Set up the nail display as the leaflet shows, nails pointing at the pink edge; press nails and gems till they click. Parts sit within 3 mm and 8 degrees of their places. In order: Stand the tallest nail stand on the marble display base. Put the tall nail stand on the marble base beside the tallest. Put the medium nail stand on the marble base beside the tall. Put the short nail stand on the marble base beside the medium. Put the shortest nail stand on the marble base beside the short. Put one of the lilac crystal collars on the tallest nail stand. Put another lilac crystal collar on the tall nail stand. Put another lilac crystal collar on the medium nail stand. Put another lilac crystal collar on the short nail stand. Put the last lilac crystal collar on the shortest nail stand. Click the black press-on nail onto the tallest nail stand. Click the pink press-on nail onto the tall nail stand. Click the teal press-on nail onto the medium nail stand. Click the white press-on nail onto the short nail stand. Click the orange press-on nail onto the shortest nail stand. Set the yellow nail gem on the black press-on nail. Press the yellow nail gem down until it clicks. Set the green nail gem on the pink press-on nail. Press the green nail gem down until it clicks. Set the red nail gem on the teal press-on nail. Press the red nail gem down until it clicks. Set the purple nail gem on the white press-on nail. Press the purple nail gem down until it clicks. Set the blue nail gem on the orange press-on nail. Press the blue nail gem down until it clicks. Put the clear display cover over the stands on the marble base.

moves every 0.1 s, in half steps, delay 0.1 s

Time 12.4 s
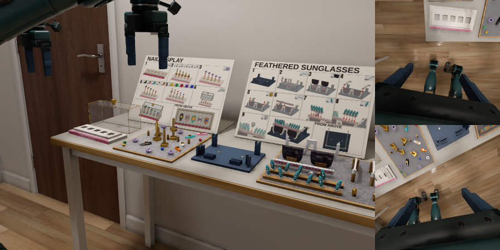C516 R473522457500600500574500433110e464479382 L382534507500600501573501432110e314495534

hold
B501499500
B504495498
B507491496
B511486494
B515481493
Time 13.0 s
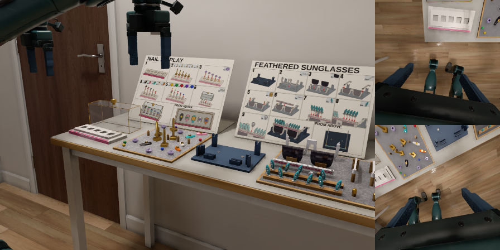C516 R475522456500600500574500432110e467479382 L385534507500600501573501432110e317495534

B519477492
B521473490
B523470489
B525467488
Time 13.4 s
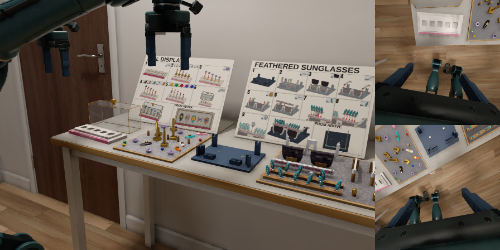C516 R489522452500600500572500430110e478479378 L400534505500600501571501430110e332495533

B528465487
B529463486
B530462486
B530461485
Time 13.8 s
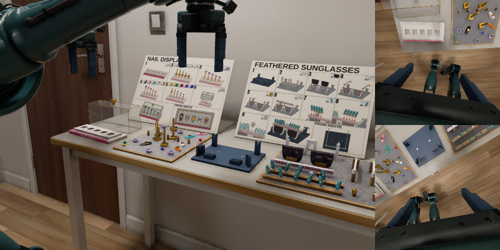C516 R509522444500600500569500428110e495479371 L422534501500600501569501427110e355495532

B530461485
B529462486
B529463487
B527466487
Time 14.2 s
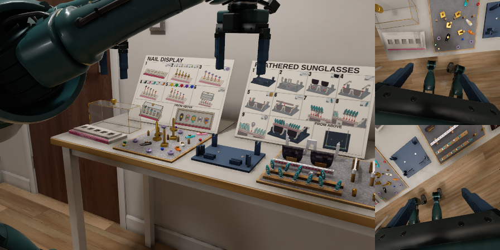C516 R531522435500600500566500425110e514479362 L447534495500600501565501424110e381495529

B525468488
B523471489
B520474490
B517479492
